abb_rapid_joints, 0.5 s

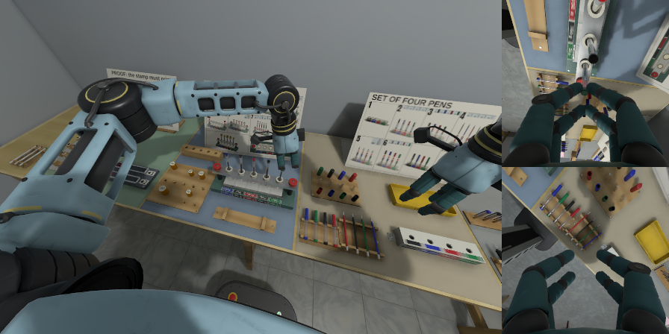R joints 142 67 -125 119 112 -93 87, 391 -279 258, 0 0 -100, 76 -65 0, 30, tips 19 -23 131, 19 23 131, -19 24 131, -19 -23 131. L joints 98 24 -94 91 -79 75 76, 484 -5 179, 3 -24 -97, 99 17 -1, 4, tips 19 9 131, 19 -11 132, -19 -6 130, -19 6 130. Torso joints 654. Base. Head 15 50. Camera 128 19 567, 62 17 -77, 26 -97 0
T_ROB_R: MoveAbsJ [142.1,67.5,-125.1,119.4,112.4,-93.5,87.1], vmax, fine, tool0;
T_ROB_R: g_MoveTo 29.8;
T_ROB_R: Set_thumb [18.5,-22.8,131.2];
T_ROB_R: Set_index [18.6,23.2,131.2];
T_ROB_R: Set_middle [-18.6,23.5,131.0];
T_ROB_R: Set_ring [-18.6,-23.5,131.1];
T_ROB_L: MoveAbsJ [98.4,23.6,-94.4,91.2,-78.7,74.9,76.4], vmax, fine, tool0;
T_ROB_L: g_MoveTo 4.2;
T_ROB_L: Set_thumb [18.8,9.0,131.2];
T_ROB_L: Set_index [18.6,-11.4,131.7];
T_ROB_L: Set_middle [-18.6,-5.7,129.9];
T_ROB_L: Set_ring [-18.6,5.8,129.9];
Set_torso [653.7];
Set_base [0.0,0.0,0.0];
Set_head [15.1,49.9];

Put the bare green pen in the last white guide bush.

T_ROB_R: MoveAbsJ [142.1,67.4,-125.1,119.3,112.4,-93.4,87.1], vmax, fine, tool0;
T_ROB_R: g_MoveTo 30.2;
T_ROB_R: Set_thumb [18.6,-23.4,131.8];
T_ROB_R: Set_index [18.6,23.8,131.1];
T_ROB_R: Set_middle [-18.6,23.2,130.9];
T_ROB_R: Set_ring [-18.6,-23.2,131.0];
T_ROB_L: MoveAbsJ [98.3,23.7,-94.5,91.3,-78.8,74.7,76.3], vmax, fine, tool0;
T_ROB_L: g_MoveTo 9.1;
T_ROB_L: Set_thumb [18.8,12.5,131.1];
T_ROB_L: Set_index [18.6,-14.6,131.9];
T_ROB_L: Set_middle [-18.6,-9.2,130.1];
T_ROB_L: Set_ring [-18.6,9.0,130.1];
Set_head [15.1,49.8];
